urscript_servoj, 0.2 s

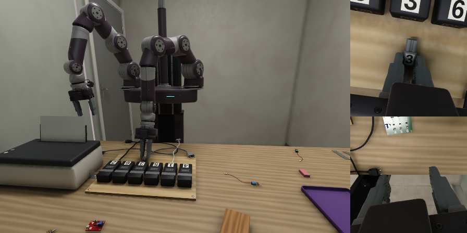R joints 32 26 8 128 0 27 -40, 296 -337 210, -11 7 -99, 14 -99 -9, 60. L joints -39 44 40 93 42 -18 -4, 387 -19 37, 35 -2 -94, -3 -100 1, 18. Torso joints 776. Base. Camera 1074 202 396, -96 -11 -24, -11 99 -2
servoj([0.5614, 0.4476, 0.1325, 2.2257, 0.0011, 0.4695, -0.7049]) # right
rq_move(93) # right
servoj([-0.6851, 0.7639, 0.7068, 1.6184, 0.7303, -0.3168, -0.0756]) # left
rq_move(206) # left
set_torso([0.776])
set_base([0.000, 0.000, 0.0000])

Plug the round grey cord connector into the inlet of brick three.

servoj([-0.6787, 0.7694, 0.6923, 1.6221, 0.7407, -0.3034, -0.0928]) # left
rq_move(255) # left
set_base([0.000, 0.000, -0.0001])
